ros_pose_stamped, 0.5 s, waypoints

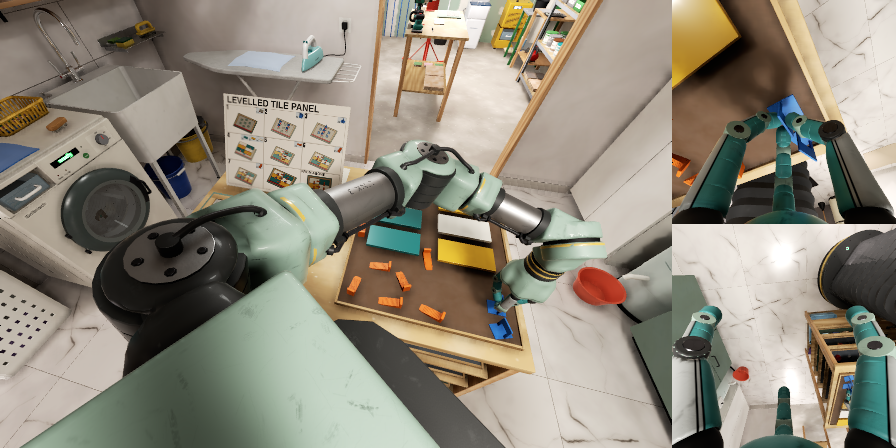R 345 -478 267, 0 0 -100, 0 100 0, 142, tips 0 -82 147, 71 41 147, -71 41 147. L 542 0 47, 0 0 -100, 58 -82 0, 6, tips 0 10 147, 9 -6 147, -9 -6 147. Base. Head 50 50. Camera 76 55 641, 42 49 -76, 76 -65 0
right_pose: {position: {x: 0.3453, y: -0.4776, z: 0.2668}, orientation: {x: 0.000, y: -1.000, z: -0.001, w: 0.001}}
right_gripper: {position: 0.1421}
right_thumb: {thumb_x: 0.0000, thumb_y: -0.0818, thumb_z: 0.1467}
right_index: {index_x: 0.0707, index_y: 0.0408, index_z: 0.1467}
right_middle: {middle_x: -0.0707, middle_y: 0.0408, middle_z: 0.1467}
left_pose: {position: {x: 0.5421, y: -0.0001, z: 0.0468}, orientation: {x: -0.953, y: -0.304, z: 0.001, w: 0.001}}
left_gripper: {position: 0.0056}
left_thumb: {thumb_x: 0.0000, thumb_y: 0.0103, thumb_z: 0.1472}
left_index: {index_x: 0.0090, index_y: -0.0058, index_z: 0.1473}
left_middle: {middle_x: -0.0095, middle_y: -0.0063, middle_z: 0.1468}
base: {forward: 0.0000, left: 0.0000, turn_left: 0.000}
head: {pan: 0.865, tilt: 0.870}

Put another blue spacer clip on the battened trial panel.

right_pose: {position: {x: 0.3454, y: -0.4773, z: 0.2668}, orientation: {x: 0.000, y: -1.000, z: -0.001, w: 0.001}}
left_pose: {position: {x: 0.5354, y: 0.0134, z: 0.0710}, orientation: {x: -0.953, y: -0.304, z: 0.001, w: 0.001}}
left_gripper: {position: 0.0000}
left_thumb: {thumb_x: 0.0000, thumb_y: 0.0050, thumb_z: 0.1433}
left_index: {index_x: 0.0002, index_y: -0.0004, index_z: 0.1421}
left_middle: {middle_x: -0.0007, middle_y: -0.0006, middle_z: 0.1424}
head: {pan: 0.862, tilt: 0.870}
